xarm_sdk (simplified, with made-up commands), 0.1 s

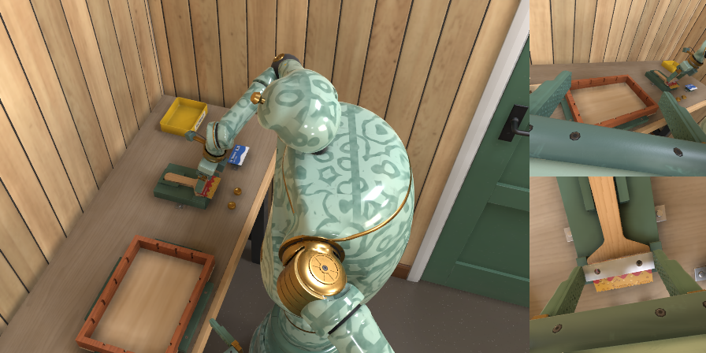R 345 -313 927, 30 -7 -95, -23 -97 0, 85. L 272 298 1129, 67 -72 -15, -73 -68 3, 110. Base. Camera 102 727 2138, 4 -66 -75, -100 -6 1
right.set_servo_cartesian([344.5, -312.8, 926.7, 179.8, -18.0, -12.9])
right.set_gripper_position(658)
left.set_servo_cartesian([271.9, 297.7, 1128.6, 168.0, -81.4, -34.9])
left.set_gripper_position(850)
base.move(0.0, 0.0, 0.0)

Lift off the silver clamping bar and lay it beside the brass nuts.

right.set_servo_cartesian([337.6, -311.2, 937.4, 179.7, -18.0, -12.9])
right.set_gripper_position(581)
left.set_servo_cartesian([271.9, 297.7, 1128.9, 168.0, -81.4, -34.9])
base.move(0.1, 0.1, 0.0)
